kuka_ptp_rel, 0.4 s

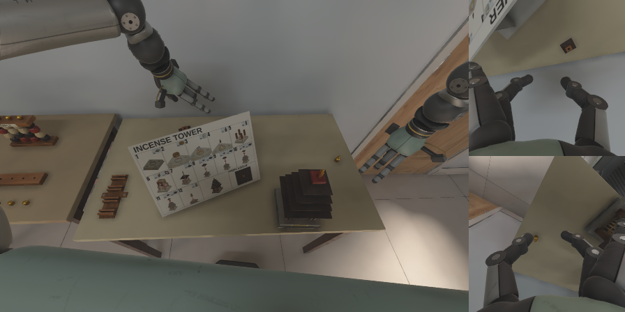R joints 112 59 -130 88 -70 13 -16, 529 -459 199, -1 1 -100, -69 72 1, 46, tips 0 -33 145, 23 102 129, 0 31 147, -23 103 129. L joints 110 43 -108 97 -68 -1 42, 642 230 310, 35 -7 -94, 21 98 1, 46, tips 0 33 145, 23 -101 131, 0 -31 147, -23 -100 131. Torso joints 806. Base. Camera 127 6 741, 57 5 -82, 9 -100 0

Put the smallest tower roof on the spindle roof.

R: PTP_REL {A1 -13.68, A2 -1.49, A3 5.25, A4 -10.28, A5 6.07, A6 -1.89, A7 -0.67}
R: GRIP(46.3)
L: PTP_REL {A1 -9.01, A2 -3.90, A3 -3.05, A4 -11.13, A5 7.37, A6 -13.17, A7 14.16}
L: GRIP(46.5)
